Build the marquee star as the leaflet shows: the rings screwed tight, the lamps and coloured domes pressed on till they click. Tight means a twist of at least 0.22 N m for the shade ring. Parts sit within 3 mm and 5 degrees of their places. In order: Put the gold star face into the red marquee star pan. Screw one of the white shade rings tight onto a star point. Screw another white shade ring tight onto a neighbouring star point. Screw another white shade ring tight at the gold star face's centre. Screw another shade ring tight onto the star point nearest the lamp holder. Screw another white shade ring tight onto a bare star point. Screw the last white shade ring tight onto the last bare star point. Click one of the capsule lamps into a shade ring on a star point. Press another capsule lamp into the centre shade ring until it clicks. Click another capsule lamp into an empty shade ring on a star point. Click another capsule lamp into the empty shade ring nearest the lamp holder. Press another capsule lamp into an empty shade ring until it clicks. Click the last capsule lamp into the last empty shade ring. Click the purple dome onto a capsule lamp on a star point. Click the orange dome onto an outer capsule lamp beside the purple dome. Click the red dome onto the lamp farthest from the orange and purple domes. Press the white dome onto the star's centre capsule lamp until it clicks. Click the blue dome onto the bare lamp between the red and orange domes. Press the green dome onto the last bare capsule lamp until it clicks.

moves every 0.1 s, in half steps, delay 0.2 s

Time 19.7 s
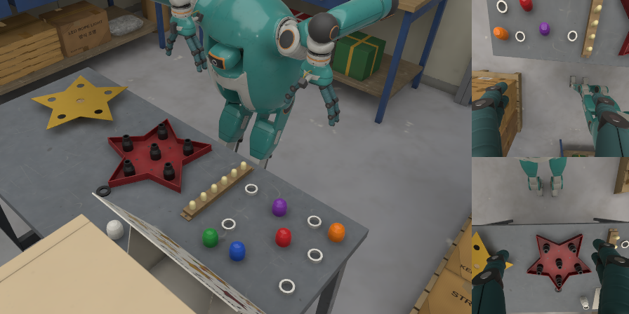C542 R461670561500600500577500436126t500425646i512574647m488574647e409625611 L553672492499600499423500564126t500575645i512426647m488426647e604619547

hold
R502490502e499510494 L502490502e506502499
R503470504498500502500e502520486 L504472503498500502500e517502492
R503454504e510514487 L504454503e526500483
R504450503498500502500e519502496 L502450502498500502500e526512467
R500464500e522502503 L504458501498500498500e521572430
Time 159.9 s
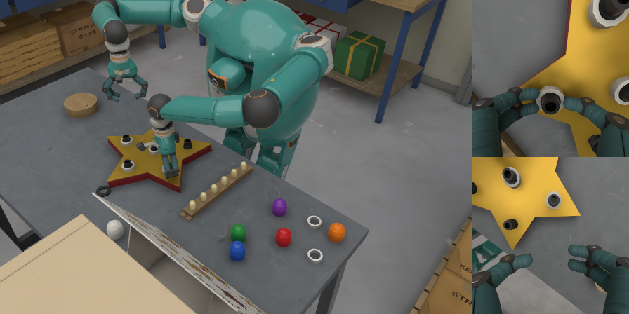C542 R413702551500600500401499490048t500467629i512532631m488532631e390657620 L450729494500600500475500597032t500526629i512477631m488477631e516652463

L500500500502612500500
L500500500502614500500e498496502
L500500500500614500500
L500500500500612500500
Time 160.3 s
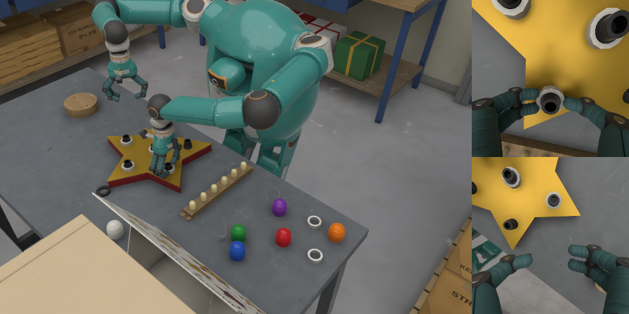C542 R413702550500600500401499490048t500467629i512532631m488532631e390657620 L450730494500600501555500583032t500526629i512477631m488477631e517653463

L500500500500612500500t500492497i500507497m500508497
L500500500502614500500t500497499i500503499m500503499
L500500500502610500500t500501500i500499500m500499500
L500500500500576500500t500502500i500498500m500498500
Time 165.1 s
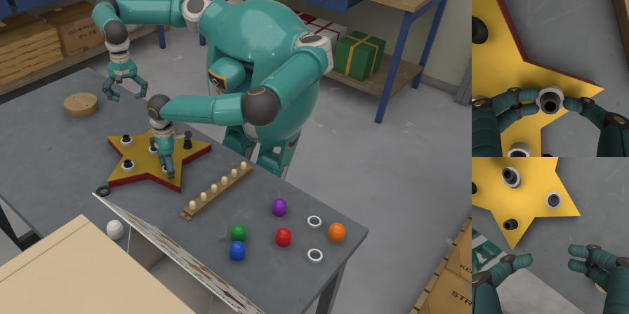C542 R413702551500600500401500490048t500467629i512532631m488532631e390657620 L450730494500600501521501402032t500526629i512476630m488477630e516651464

L502500500502612500500t500482491e500498500
L502502500502612500500
L502502498502612500500
L502502498500612500500
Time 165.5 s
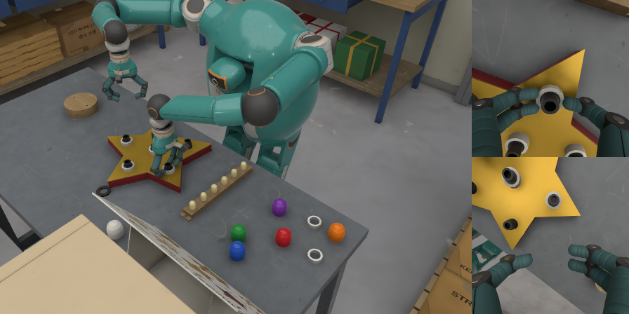C542 R413702551500600500401500490048t500467629i512532631m488532631e390657620 L450730494500600500441500419031t500525629i512477631m488477631e516651464

L502502498500614500500
L500502498502614498500
L501502496502612498500
L501502496500612500500
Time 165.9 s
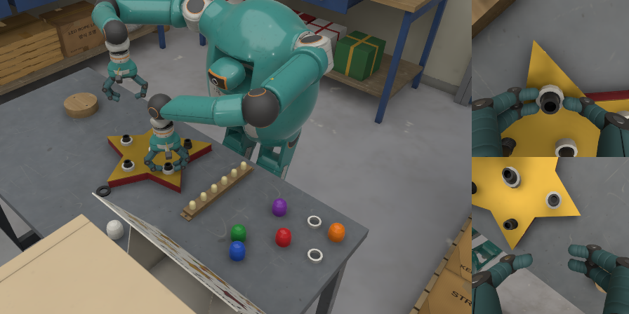C542 R413702551500600500401500490048t500467629i512532631m488532631e390657620 L450730494499600500401499490031t500525629i512477631m488477631e516652464

L501502496500612500500
L501502496500612500500e498496500
L499502496500612500500
L499502496500614500500
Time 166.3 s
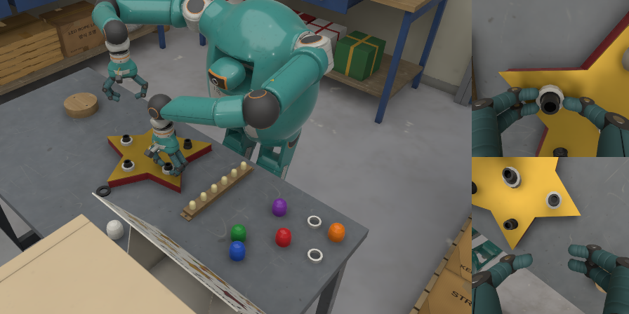C542 R413702551500600500401500490048t500467629i512532631m488532631e390657620 L450730494500600500425500566031t500525629i512477631m488477631e516653464

L498502498502614500500
L498502498500612500500
L498502498500598500500
L498500498500580500500
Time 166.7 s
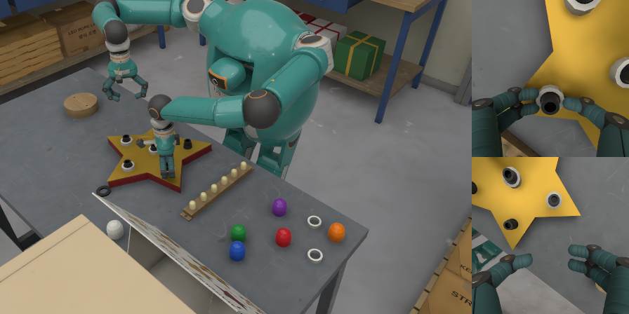C542 R413702551500600500401499490048t500467629i512532631m488532631e390657620 L450730494500600501499499600031t500525629i512477631m488477631e517653463

L496500499500560500500
L496500499500542500500
L498500500500534500500
L498500500500530500500
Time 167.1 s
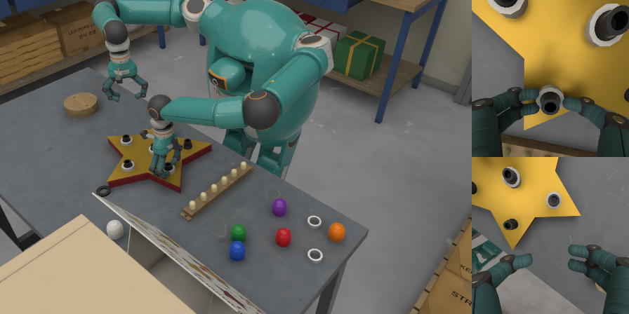C542 R413702550500600500401499490048t500467629i512532631m488532631e390657620 L450730494500600500551500586031t500526629i512477631m488478631e517653463

L498500500500530500500
L498500500500530500500
L498500500500530500500
L498500500500530500500
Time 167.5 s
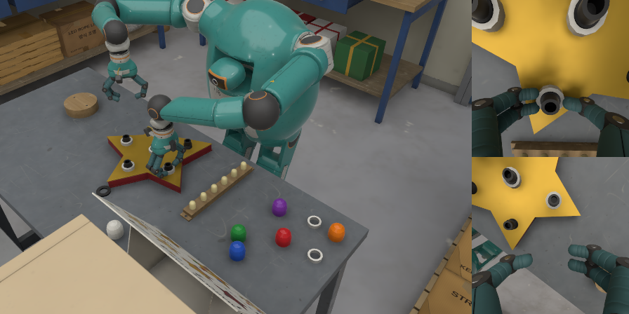C542 R413702550500600500401499490048t500467629i512532631m488532631e390657620 L450730494500600500570500572031t500526629i512477631m488478631e516653463

L498500500500532500500
L498500500500532500500
L498500500500530500500e498494502
L498500500500530500500
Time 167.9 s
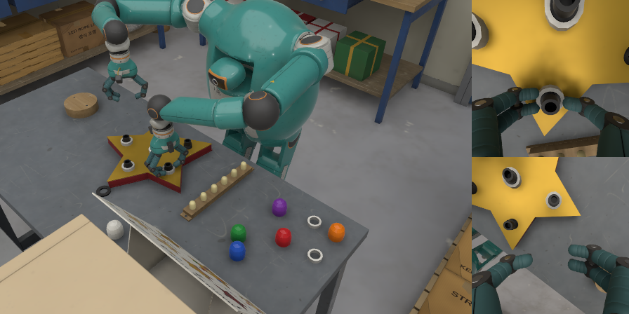C542 R413702550500600500401499490048t500467629i512532631m488532631e390657620 L450730493500600500584500554031t500526629i512477631m488478631e516654463

L500500500500490500500
hold
hold
hold
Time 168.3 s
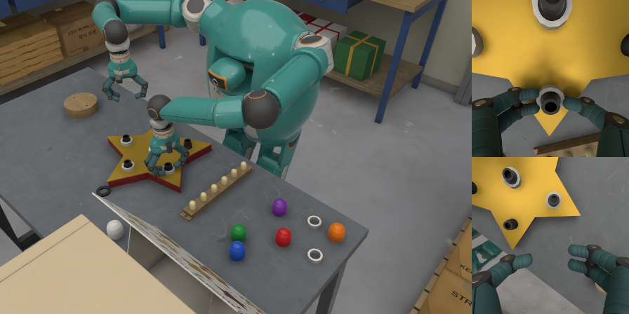C542 R413702551500600500401499490048t500467629i512532631m488532631e390657620 L450730493500600500587500550031t500526630i512477631m488478631e516653464

hold
L498500502500508500500
L498500502500518500500
L498500502500522500500
L497500504500522502500
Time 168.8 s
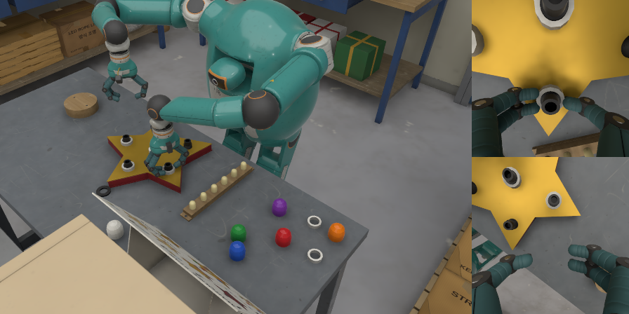C542 R413702550500600500401499490048t500467629i512532631m488532631e390657620 L450730493500600500588499547031t500526630i512477631m488478631e516653464

L497500504500516502500
L498500502500508500500
hold
hold
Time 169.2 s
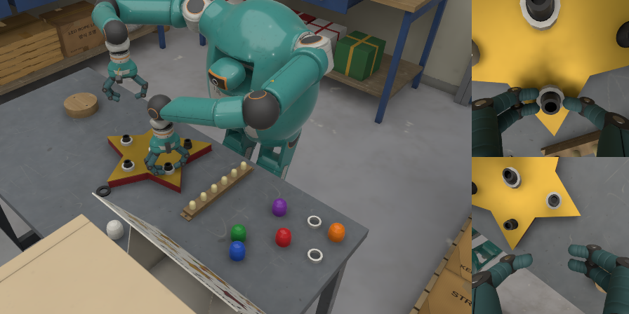C542 R413702550500600500401499490048t500467629i512532631m488532631e390657620 L450730493500600500593500537031t500526630i512477631m488478631e516653464

R481496520 Lt500491496i500508496m500508496
R462492543 Lt500500499i500501500m500501500
R443492567 Lt500502500i500499500m500498500
R436496576 L500496502t500503500i500497500m500497500
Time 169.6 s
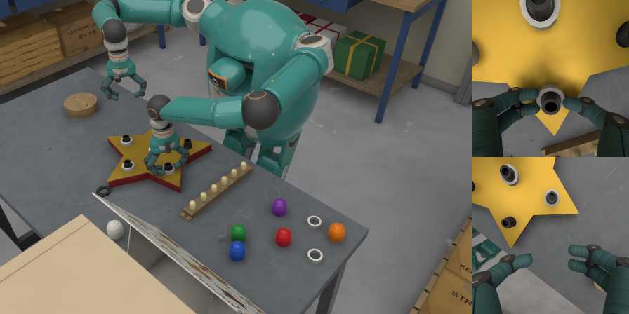C542 R411701553499600500401499490048t500467629i512532631m488532631e390656622 L450730493500600500593500537031t500526630i512477630m488478631e516653464

R445504565 L500476502t500503500i500496500m500495500
R464510542 L500452500t500507501i500492500m500490500
R481508520 L504434497500498500500t500505500m500492500
L513428490500490500500
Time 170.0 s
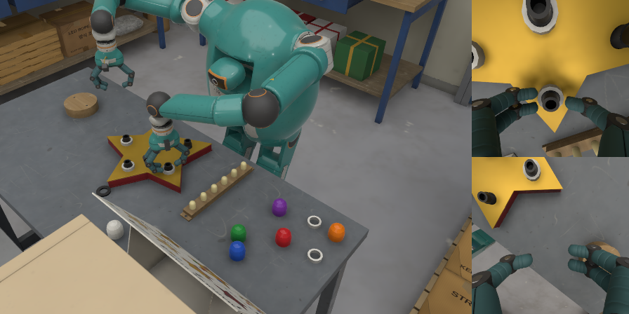C542 R399701567500600500401500490048t500467629i512532631m488532631e395648640 L450726494500600500593500536038t500529630i512474631m488475631e516652464

L542440469500466500500
L576462445500440500500
L596484432500426500500t500499500
L600496428500422498500
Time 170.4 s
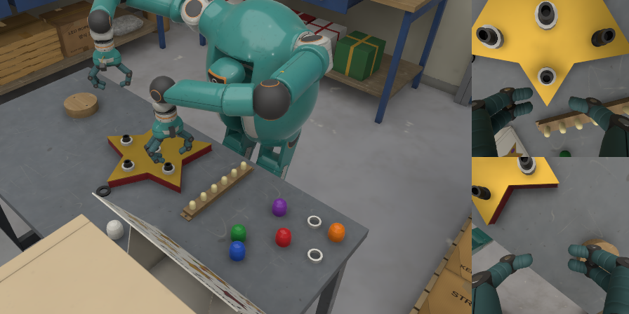C542 R398702569500600500401500490048t500467629i512532631m488532631e396647643 L456713489500600500586501551049t500534630i512468631m488468631e522644461

R500502500 L600500428500422498500
L598500430500422498500
L598500430500422498500
L598500428500420498500e607484502
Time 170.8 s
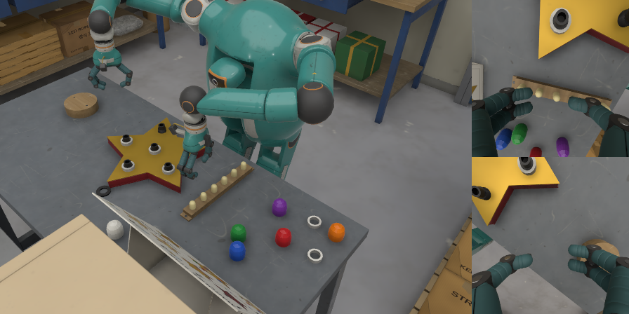C542 R398702569500600500401500490048t500467629i512532631m488532631e396647643 L477712474499600500544500590048t500533630i512468631m488468631e546641453

L600500428498420500500e606482510
L600500430498422500500e601486517
L598502430500422498500e594488522
L596498428500422500500
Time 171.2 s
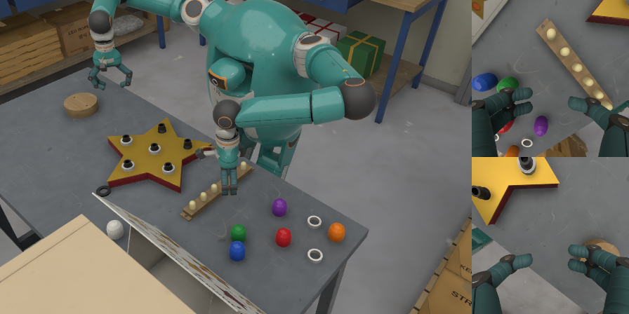C542 R398702569500600500401500490048t500467629i512532631m488532631e396647643 L498712458500600500486500599048t500533630i512468631m488468631e569638454

L598502428500422498500
R500500500 L598500430500422498500
L598500430498422500500
L598500428498422500500
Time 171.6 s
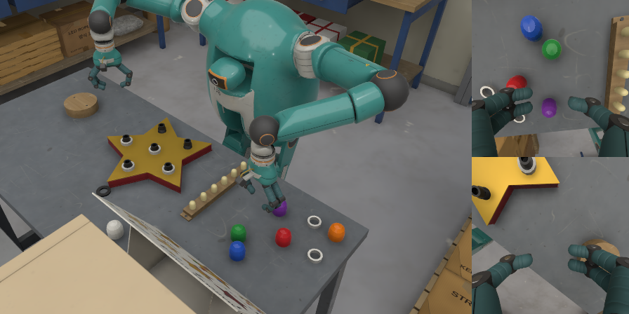C542 R398702569500600500401500490048t500467629i512532631m488532631e396647643 L520712443500600500433500574048t500533630i512468631m488468631e589636459

L598500428500422498500
L596504432500424498500
L587524437498432500500
L573546449498444500500
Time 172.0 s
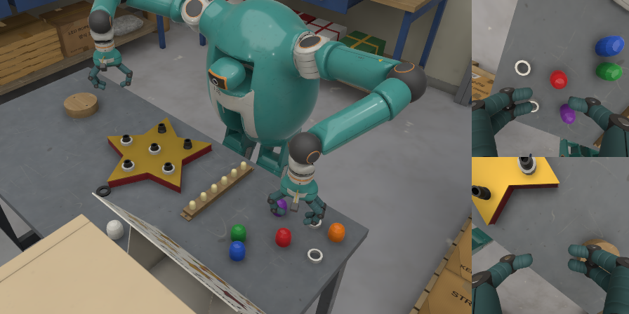C542 R398702569500600500401500490048t500467629i512532631m488532631e396647643 L541712427500600501403500525048t500533630i512468631m488468631e601635466

L544556470498466498500
L516550486498486498500
L503530496
L500510500500500500500
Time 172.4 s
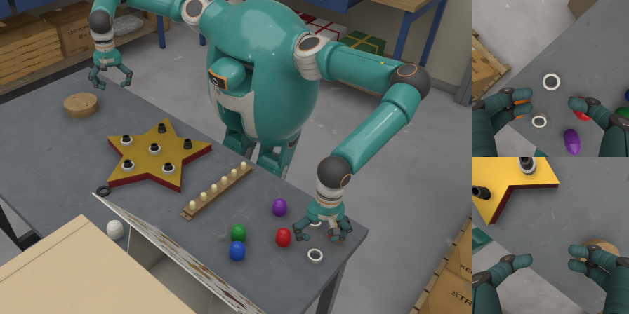C542 R398702569500600500401500490048t500467629i512532631m488532631e396647643 L554722418500600500400500490048t500533630i512468631m488468631e604636467

hold
hold
hold
hold
hold
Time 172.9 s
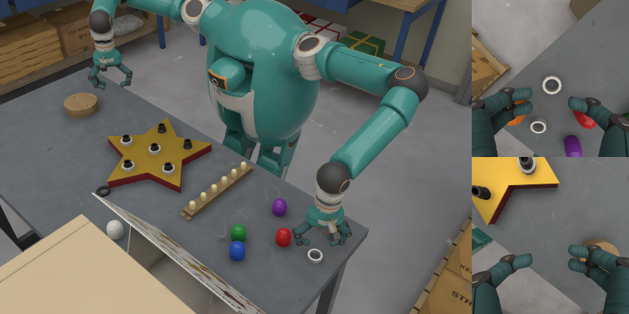C542 R398702569500600500401500490048t500467629i512532631m488532631e396647643 L554724418500600500401500490048t500533630i512468631m488468631e603637467

L498520500
L496540499
L496550499e482510486
L498548498
L498540500
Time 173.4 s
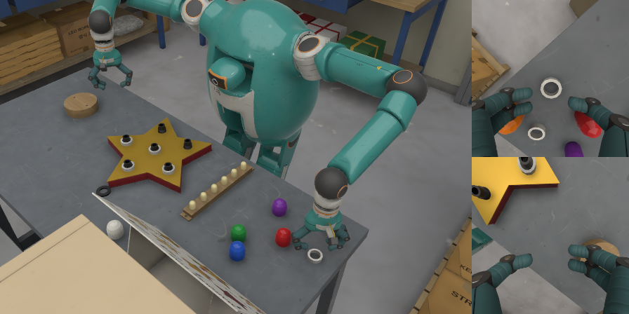C542 R398702569500600500401500490048t500467629i512532631m488532631e396647643 L553730418500600500401500490048t500533630i512468631m488468631e602639465

L500532500t500497500i500504500m500504500
L502520500t500496500i500505500m500505500
L500510500i500505500
Lt500494500i500505500m500505500
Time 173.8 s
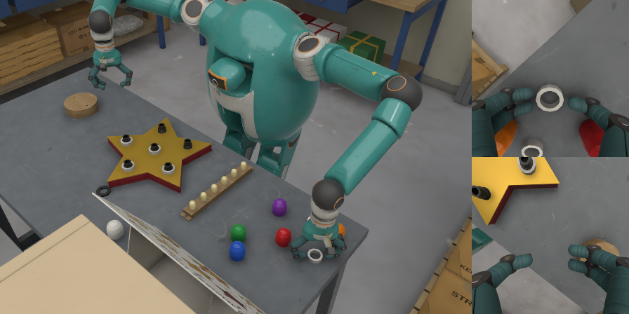C542 R398702569500600500401500490048t500467629i512532631m488532631e396647643 L553738417500600500401500490045t500532630i512469631m488469631e599641463

Lt500495500i500505500m500505500
Li500505500m500505500
Lt500502500i500501500m500505500
Lt500500499i500502499m500502499
